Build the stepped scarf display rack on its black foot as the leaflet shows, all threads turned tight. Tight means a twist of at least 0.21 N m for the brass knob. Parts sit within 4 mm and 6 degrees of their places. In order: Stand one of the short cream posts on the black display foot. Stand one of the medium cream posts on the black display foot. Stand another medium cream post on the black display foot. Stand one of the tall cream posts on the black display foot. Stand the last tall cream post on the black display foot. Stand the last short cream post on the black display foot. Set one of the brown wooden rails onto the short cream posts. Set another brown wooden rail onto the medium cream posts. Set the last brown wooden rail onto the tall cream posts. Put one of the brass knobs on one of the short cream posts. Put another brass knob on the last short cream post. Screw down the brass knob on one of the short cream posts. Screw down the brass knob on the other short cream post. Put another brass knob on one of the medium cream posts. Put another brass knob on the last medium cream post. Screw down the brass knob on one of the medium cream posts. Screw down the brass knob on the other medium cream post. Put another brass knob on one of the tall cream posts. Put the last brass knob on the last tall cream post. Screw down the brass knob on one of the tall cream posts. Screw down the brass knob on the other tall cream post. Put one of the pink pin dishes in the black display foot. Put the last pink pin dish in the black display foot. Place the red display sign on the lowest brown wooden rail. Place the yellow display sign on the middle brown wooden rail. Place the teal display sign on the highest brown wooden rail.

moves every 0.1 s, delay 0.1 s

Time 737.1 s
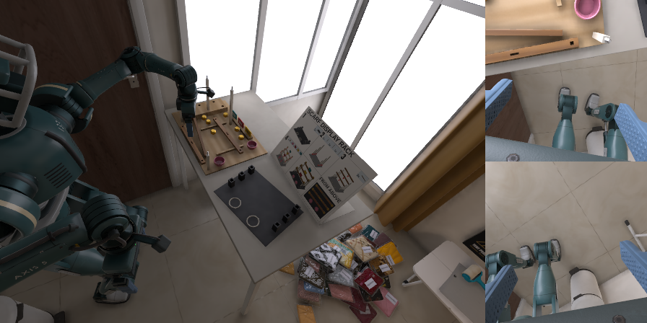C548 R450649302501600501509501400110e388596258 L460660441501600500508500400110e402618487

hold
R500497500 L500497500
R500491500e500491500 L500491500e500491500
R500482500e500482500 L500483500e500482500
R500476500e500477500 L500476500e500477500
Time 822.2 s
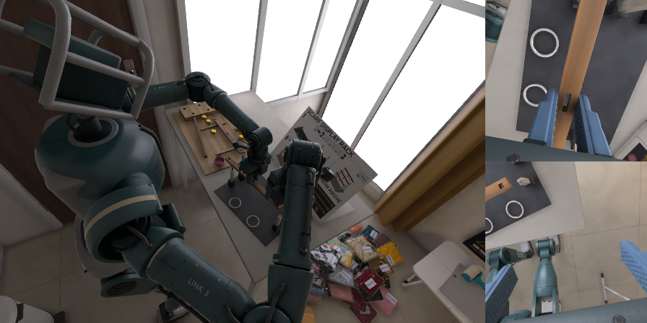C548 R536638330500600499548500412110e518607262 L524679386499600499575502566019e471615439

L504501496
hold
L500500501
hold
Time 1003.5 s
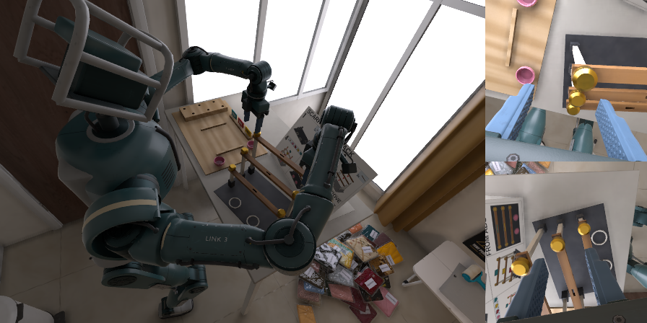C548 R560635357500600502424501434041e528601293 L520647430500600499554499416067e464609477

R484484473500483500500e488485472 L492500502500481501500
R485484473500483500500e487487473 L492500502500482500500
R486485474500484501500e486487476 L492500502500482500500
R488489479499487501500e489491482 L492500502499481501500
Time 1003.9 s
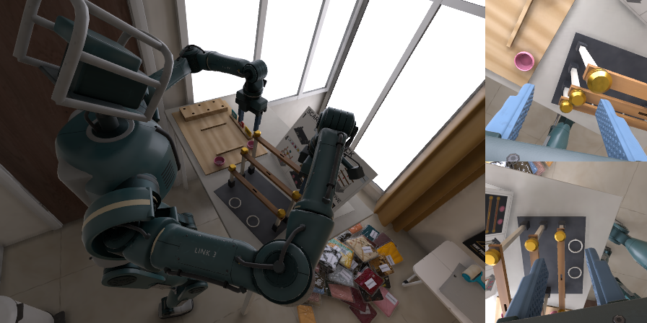C548 R553628345500600502444502417041e523595280 L517647431499600498576499435067e461609479

R492492486499492501500 L492500502499481501500
R496496494500496500500 L492501502500482500500
L493501502500482500500
L493500503499481500500
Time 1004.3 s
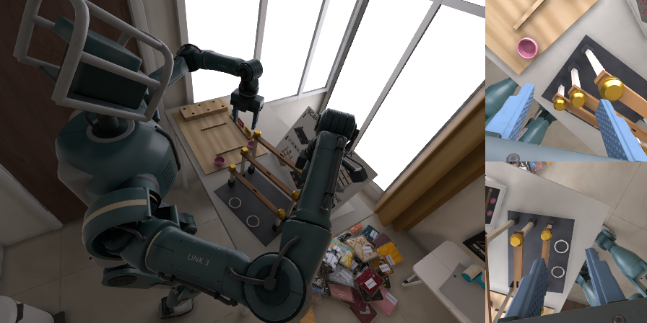C548 R550625340500600502453502412041e520593274 L513647432500600497591499458067e458609481

L492501503499481501500
L492502502499481501500
L492504502500482500500
L492509502500482500500
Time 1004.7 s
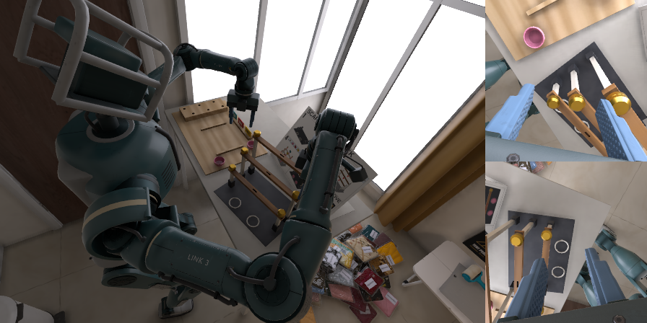C548 R550625340500600502453502412041e520593274 L510648433500600495599499486067e455609483

L492515502499482500500
L492519502499482500500
L492520503500481500500
L492520502500481500500
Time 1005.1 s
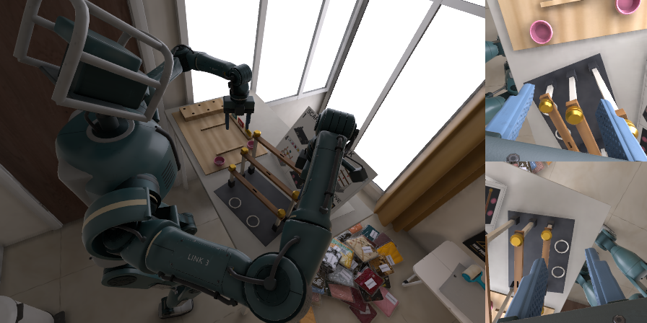C548 R550625340500600502453502412041e520593274 L506654434501600495599499514067e450612485

L492519502499482500500
L492519502499482500500e490504504
L492520503499481500500
L492520502500481500500
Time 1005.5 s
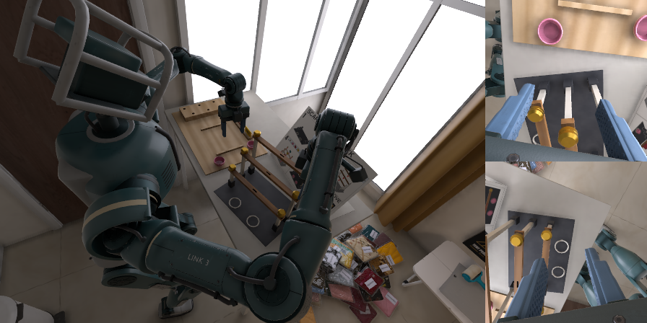C548 R550625340500600502453502412041e520593274 L503663435503600495591500541067e446615487

L492520502500482500500
L492520502499482500500
L493520503499481500500
L493521503500482500500
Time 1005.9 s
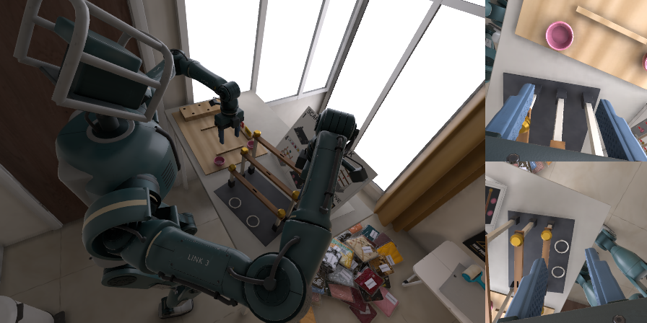C548 R550625340500600502453502412041e520593274 L500672436504600494576500565067e442618489

L492521502500482500500
L492521502500481500500
L492522503500481500500
L492522502500482499500
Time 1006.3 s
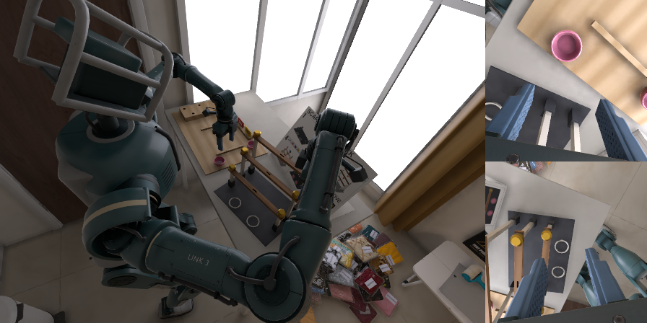C548 R550625340500600502453502412041e520593274 L497681437506600496555500584067e438622490

L492522502500482499500
L492523503500482500500
L492523503499482500500e493506501
L492523503500481499500e494504501
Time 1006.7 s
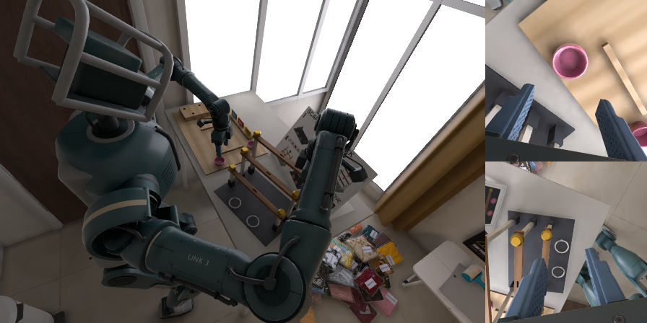C548 R550625340500600502453502412041e520593274 L493691438507600497530501595067e435625490

R500500499 L492523502500482499500
L494519502500486500500
L496513501500490500500
L498506501
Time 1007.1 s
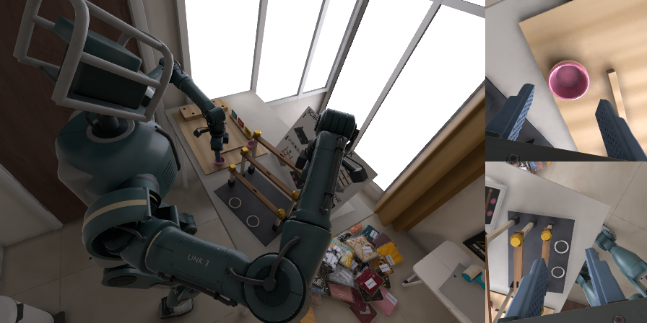C548 R550625340500600502453502412041e520593274 L490700439508600499506501600067e433628490

L499502500500499500500
hold
L500500500
L500502500
L500512501500499500500
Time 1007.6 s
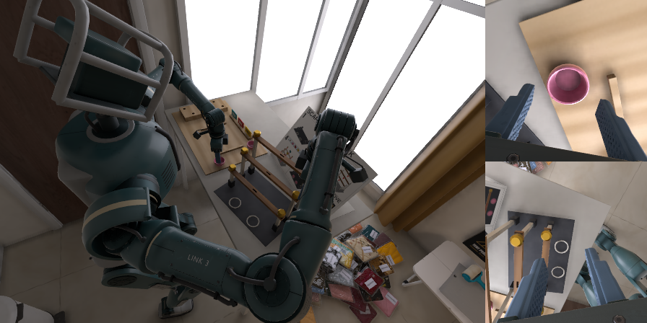C548 R550625340500600502453502412041e520593274 L490701439509600499504501600067e433629490

L500523501
L500526501
L500522500
L500513500
